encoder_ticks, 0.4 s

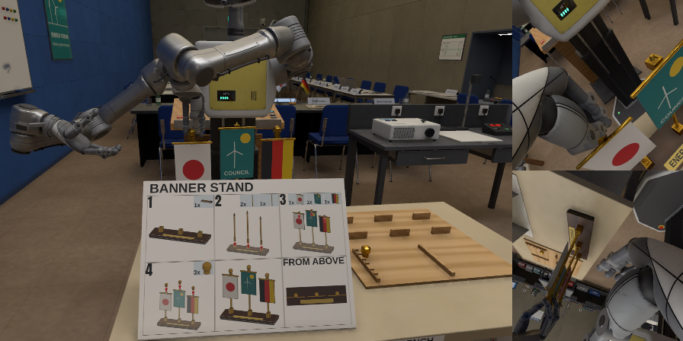R joints -10 53 20 89 -53 100 -76, 407 -428 292, 23 91 33, -10 36 -93, 104, tips 9 -10 133, 25 112 135, 7 113 135, -11 113 131. L joints 105 6 -101 49 -34 101 47, 501 -162 309, 0 0 -100, 98 -17 0, 0, tips 20 -54 129, 27 -60 137, 7 -73 138, -12 -48 128. Torso joints 787. Base. Camera 1476 -156 509, -94 16 -31, 16 99 2
1935,2648,2280,3058,1444,3188,1181,104,9,-10,133,25,112,135,7,113,135,-11,113,131,3246,2114,901,2605,1664,3192,2578,0,20,-54,129,27,-60,137,7,-73,138,-12,-48,128,787,0,0,2048

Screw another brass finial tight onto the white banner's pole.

1936,2648,2279,3056,1444,3188,1181,104,9,-10,133,25,112,135,7,113,135,-11,113,131,3248,2113,901,2601,1665,3199,2571,45,14,-20,134,25,-79,136,7,-79,135,-11,-81,131,787,0,0,2048
